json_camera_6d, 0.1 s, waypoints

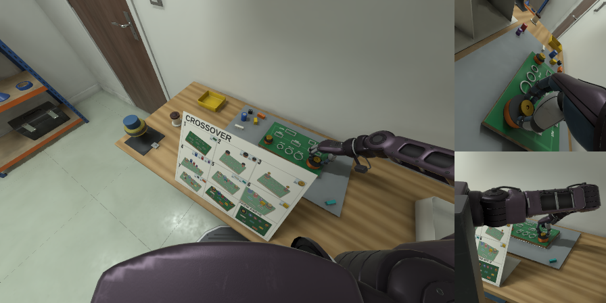R 364 32 611, 1 54 84, -77 -53 35, 30, tips 13 18 105, 20 61 106, 5 61 105, -8 34 55, -18 33 49. Base. Camera 604, 0 -54 -84
{"arm": {"position": [0.364, 0.032, 0.611], "rotation": [-0.636, 0.652, -0.411, -0.771, -0.533, 0.348], "gripper": 0.030, "thumb": [0.013, 0.018, 0.105], "index": [0.020, 0.061, 0.106], "middle": [0.005, 0.061, 0.105], "ring": [-0.008, 0.034, 0.055], "little": [-0.018, 0.033, 0.049]}, "base": [0.000, 0.000, 0.000]}

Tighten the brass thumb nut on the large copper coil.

{"arm": {"position": [0.363, 0.032, 0.611], "rotation": [0.006, 0.843, -0.538, -1.000, 0.007, 0.000], "gripper": 0.030, "thumb": [0.013, 0.017, 0.105], "index": [0.020, 0.060, 0.106], "middle": [0.005, 0.060, 0.105], "ring": [-0.008, 0.034, 0.054], "little": [-0.018, 0.033, 0.050]}, "base": [0.000, 0.000, 0.000]}
